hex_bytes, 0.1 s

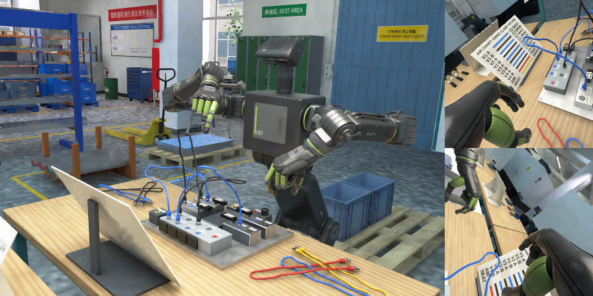R -39 215 1190, -15 93 -34, 7 -33 -94, 48, tips 15 3 124, 15 90 125, 6 43 74, -10 40 66, -21 39 60. L 173 347 1025, -3 97 24, 100 1 8, 37, tips 15 -21 124, 23 -73 125, 6 -73 125, -10 -41 65, -21 -39 59. Base. Camera 612, 1 23 97, 100 -3 0

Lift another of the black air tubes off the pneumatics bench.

7DF7E07F67F98068037FD8008008008008008008008008008008008008008008008227E57FA7F67F47FE9D580080080080080080080080080080080080080080080080E6D1801
